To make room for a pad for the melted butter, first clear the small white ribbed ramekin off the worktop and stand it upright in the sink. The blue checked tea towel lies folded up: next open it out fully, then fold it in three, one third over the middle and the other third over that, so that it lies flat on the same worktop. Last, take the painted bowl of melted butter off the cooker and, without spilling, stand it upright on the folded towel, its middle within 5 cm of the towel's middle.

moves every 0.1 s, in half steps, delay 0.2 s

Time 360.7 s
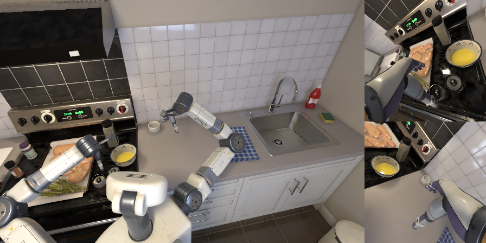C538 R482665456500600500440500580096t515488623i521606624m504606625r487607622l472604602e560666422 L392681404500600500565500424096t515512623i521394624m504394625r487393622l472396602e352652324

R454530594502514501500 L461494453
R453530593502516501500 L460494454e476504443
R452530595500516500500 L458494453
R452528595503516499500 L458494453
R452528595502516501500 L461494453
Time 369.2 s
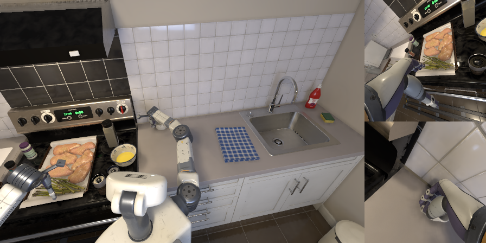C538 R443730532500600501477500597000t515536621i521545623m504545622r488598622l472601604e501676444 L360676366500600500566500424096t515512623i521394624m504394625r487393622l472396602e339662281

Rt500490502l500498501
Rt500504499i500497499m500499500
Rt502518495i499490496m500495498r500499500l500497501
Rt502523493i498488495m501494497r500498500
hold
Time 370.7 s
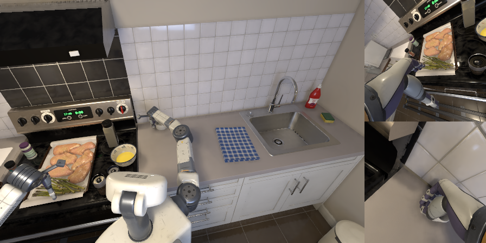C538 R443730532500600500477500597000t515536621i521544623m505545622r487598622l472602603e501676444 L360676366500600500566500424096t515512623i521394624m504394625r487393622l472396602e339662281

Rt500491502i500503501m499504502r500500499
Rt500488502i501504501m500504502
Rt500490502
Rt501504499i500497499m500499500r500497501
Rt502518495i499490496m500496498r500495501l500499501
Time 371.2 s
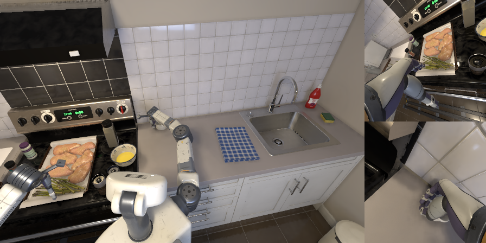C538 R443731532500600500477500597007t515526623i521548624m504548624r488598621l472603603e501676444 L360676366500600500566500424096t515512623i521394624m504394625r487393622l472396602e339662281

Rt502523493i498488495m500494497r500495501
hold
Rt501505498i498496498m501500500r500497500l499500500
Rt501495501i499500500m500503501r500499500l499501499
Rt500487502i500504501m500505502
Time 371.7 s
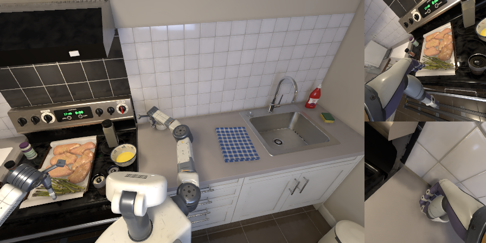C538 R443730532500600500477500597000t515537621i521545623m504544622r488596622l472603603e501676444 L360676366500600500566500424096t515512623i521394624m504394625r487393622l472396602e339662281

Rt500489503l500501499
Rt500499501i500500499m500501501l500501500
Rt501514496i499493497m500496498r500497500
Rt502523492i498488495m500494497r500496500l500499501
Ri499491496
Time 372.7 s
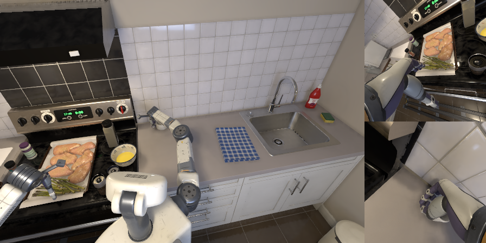C538 R443731532500600500477500597000t515533622i521546623m504546623r488595621l472604603e501676444 L360676366500600500566500424096t515512623i521394624m504394625r487393622l472396602e339662281

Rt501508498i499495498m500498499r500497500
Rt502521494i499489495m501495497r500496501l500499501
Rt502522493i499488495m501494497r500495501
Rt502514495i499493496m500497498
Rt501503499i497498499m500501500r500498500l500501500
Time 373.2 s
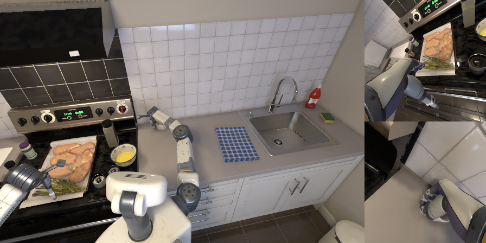C538 R443731532500600500477500597000t515536621i522544623m505545623r488593622l472603603e501676444 L360676366500600500566500424096t515512623i521394624m504394625r487393622l472396602e339662281

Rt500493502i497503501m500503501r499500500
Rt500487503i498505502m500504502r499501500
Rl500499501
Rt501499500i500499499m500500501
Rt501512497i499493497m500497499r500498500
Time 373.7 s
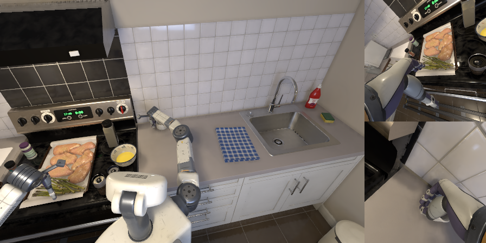C538 R443730532500600500477500597006t515528623i521549625m504549624r488593622l472603603e501676444 L360676366500600500566500424096t515512623i521394624m504394625r487393622l472396602e339662281

R500492500t501506499i500502500m500505501r500501500
R500476500t500482504i501530506m499531505r500507500l499500500
R498462499t500462503i502552503m499550503r500512500l500501499
R498456499t500458500i500552499m500548499r500512499l500502499
R504458500503500499500i499533495
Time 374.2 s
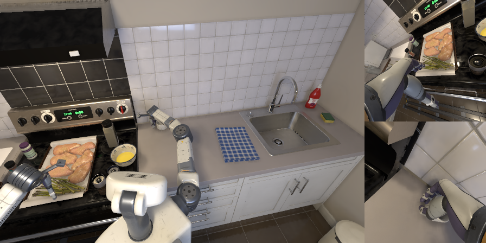C538 R443727532500600500477500597043t515516626i522572629m504575629r488600622l472603603e501674444 L360676367500600500565500424096t515512623i521394624m504394625r487393622l472396602e339662281

R515460507m501514497
R530468512506500501500m500506499r500501500e527480498
R541478513508500502500
R547484515508500502500
R549486516508500502500
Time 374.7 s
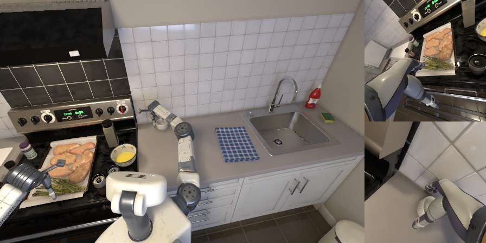C538 R448718533499600504477496597096t515489623i521605624m504606625r488607621l472604602e506670443 L360677366500600500565500424096t515512623i521394624m504394625r487393622l472396602e339662281

R544486515508500502500
R535488512508500502500
R521492508
hold
R502500501
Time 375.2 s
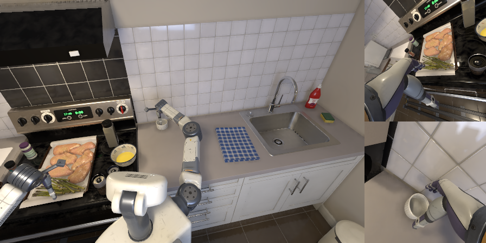C538 R457715537497599510477490597096t515488623i521605624m504606625r488607621l472604602e514669443 L360676366500600500565500424096t515512623i521394624m504394625r487393622l472396602e339662281

hold
hold
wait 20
R500514504
R499530509
R497544512
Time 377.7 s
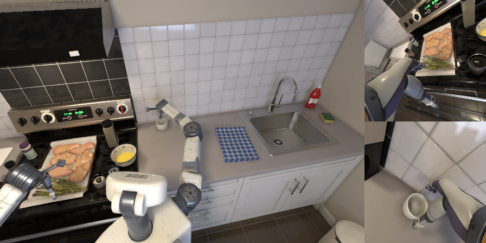C538 R458715537497599510477490597096t515488623i521605624m504606625r488607621l472604602e515670443 L360676366500600500566500424096t515512623i521394624m504394625r487393622l472396602e339662281

R496546510
R499548506
R501546503e497512501
R500540500
R500530500
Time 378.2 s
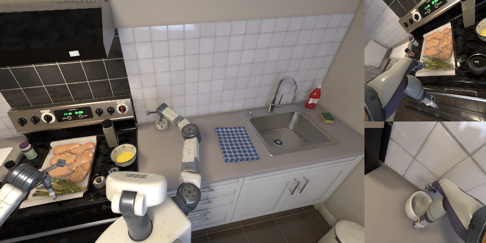C538 R457726539498599510477490597096t515488623i521605624m504606625r488607621l472604602e512675444 L360676366500600500566500424096t515512623i521394624m504394625r487393622l472396602e339662281

R500518500
R500508500
hold
Rt500509501i500492501m500495500r500495500l500497502
Ri500491501
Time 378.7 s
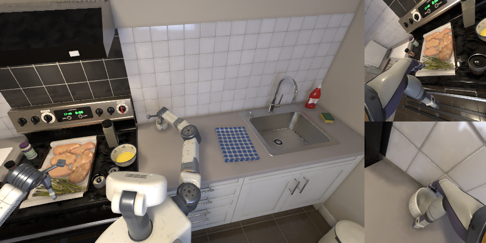C538 R457731539497599510477490597096t515488623i521606624m504606625r488607621l472604602e512676444 L360676366500600500565500424096t515512623i521394624m504394625r487393622l472396602e339662281

Ri500497501m500495500r500495500l500497502
Rt499505500m500495500r500495500l500496502
Rt499500500m500495500r500495500
Rm500495500r500495500l500497502
Rt500499500m500495500r500495500
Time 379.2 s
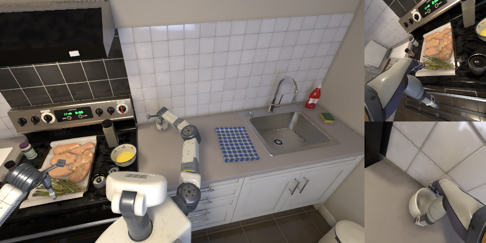C538 R457731539497599510477490597088t515498624i521602625m504598625r488599621l472599605e512676444 L360676366500600500566500424096t515512623i521394624m504394625r487393622l472396602e339662281

Rm500495500r500495500l500498501
Rt500503500i500499500m500501500r500497500l500497501
Rt500514501i500494501m500498500r500499500
Rt501526501i500488502m500495500
Rt501532500i499485503m500491500
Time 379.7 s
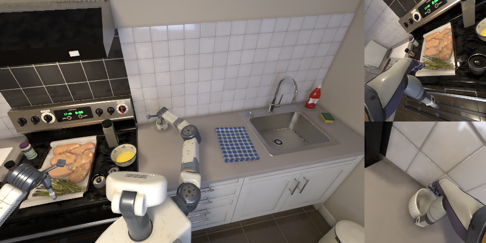C538 R457731539497599510477490597085t515498624i521600626m504596625r488593621l473593608e512676444 L360676366500600500566500424096t515512623i521394624m504394625r487393622l472396602e339662281

Rt501529500m500490500r500495501
Rt500529499i499484502m500488500r500493501l499502499
hold
Rt500530498r501495500
Ri500486501
hold
R501490498
R501472494i499489501m501489499
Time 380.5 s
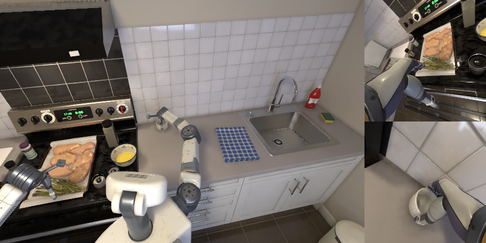C538 R457731539498599510477490597080t515500625i521596626m503595626r487592622l473590609e512676444 L360676366500600500566500424096t515512623i521394624m504394625r487393622l472396602e339662281

R507446485
R513428471500496500500
R525424447500486500500
R539440425500476500500t498530499
R547454416500472500500e615488465
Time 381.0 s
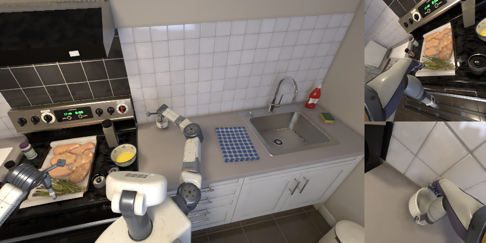C538 R459720535498599510475490596080t516501625i521595626m504596625r488593622l473590609e521670442 L360676367500600500565500424096t515512623i521394624m504394625r487393622l472396602e339662281

R548464417500470500500e605498463
R538472430500474500500
R527480448500482500500
R515486467498490499500
hold
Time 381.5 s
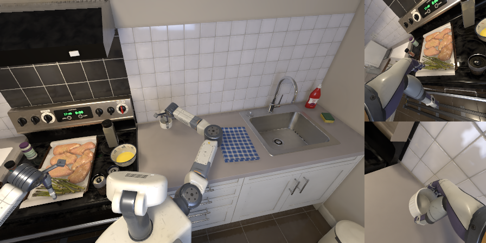C538 R469710516495599510454489588080t515500625i521595626m504596625r488593622l473590609e545671434 L360676366500600500565500424096t515512623i521394624m504394625r487393622l472396602e339662281

hold
hold
hold
hold
B498496497
